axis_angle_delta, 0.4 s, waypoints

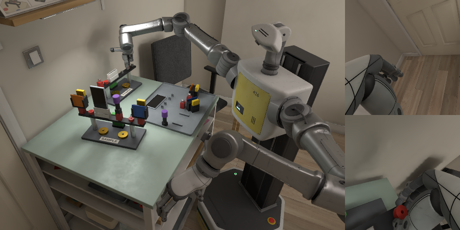R 501 -767 136, 0 0 -100, -27 -96 0, 23, tips 15 31 133, 27 69 135, 7 71 134, -10 44 65. L 604 338 233, 0 0 -100, -100 0 0, 104, tips 9 10 133, 25 -112 135, 6 -113 135, -11 -113 131. Base. Camera 784 713 872, -30 -74 -61, -93 38 0

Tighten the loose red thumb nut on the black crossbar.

right position: -0.2 0.0 0.1; rotation: 0.00 0.00 1.00 47.7; gripper: 2.9; thumb: -0.1 -0.4 0.0; index: -0.1 0.2 0.1; middle: 0.0 0.0 0.1; ring: 0.0 0.0 0.6
left position: -0.1 0.0 0.1
base: 0.0 0.0 0.0
